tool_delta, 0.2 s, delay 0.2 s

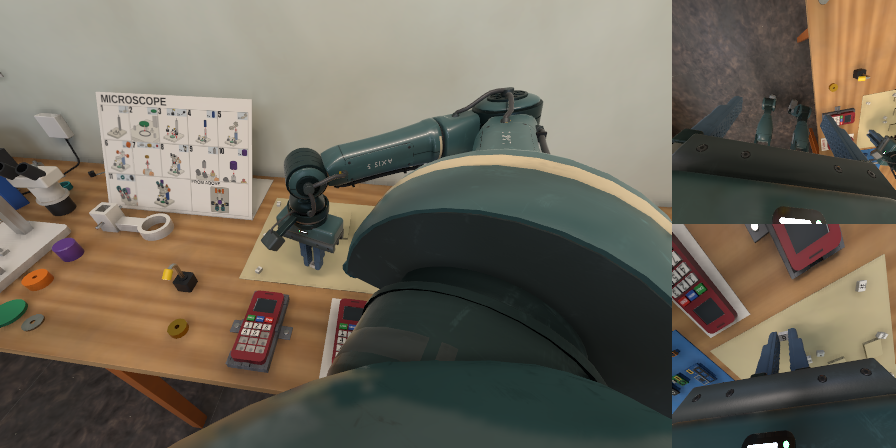R -46 440 361, 0 100 1, -91 0 41, 13. L -423 167 77, 0 100 0, 55 0 84, 110. Base. Head -57 43. Camera 1286, 0 68 73, 100 0 0

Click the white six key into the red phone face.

R607512500500501477495 B500500500 E500500
